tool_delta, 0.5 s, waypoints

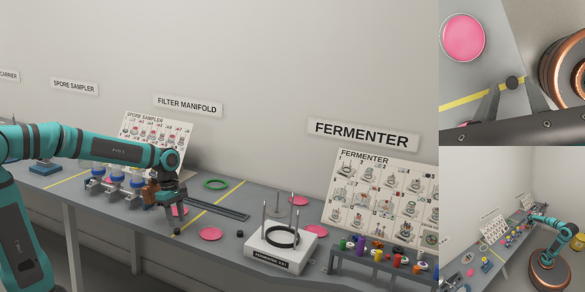R -130 691 1175, 20 97 -16, -62 0 -79, 40. Base. Camera 745, 1 33 94, 100 -3 0

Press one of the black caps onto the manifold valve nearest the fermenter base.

R495499510500500500500 B500500500
